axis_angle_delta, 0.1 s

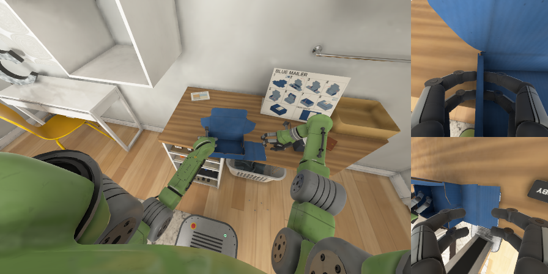R 585 -240 77, 6 53 -84, 15 -84 -52, 41, tips 18 -30 132, 18 27 130, -18 27 130, -18 -27 130. L 571 92 32, 67 10 -74, 14 -99 0, 4, tips 18 10 130, 18 -10 130, -18 -10 130, -18 10 130. Base. Camera 104 -32 725, 57 17 -81, 24 -97 -3

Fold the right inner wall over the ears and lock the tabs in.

right position: 0.0 0.0 0.0; rotation: -0.21 -0.56 0.80 0.2; gripper: 4.4; thumb: 0.0 0.0 -0.1; index: 0.0 0.4 0.1; middle: 0.0 0.4 0.1; ring: 0.0 -0.4 0.1
left position: 0.0 0.0 0.0; rotation: -0.76 -0.65 0.00 0.1; gripper: 0.0; thumb: 0.0 -1.1 -0.8; index: 0.1 2.0 -1.4; middle: 0.1 1.9 -1.3; ring: 0.1 -2.0 -1.5
base: 0.0 0.0 0.0
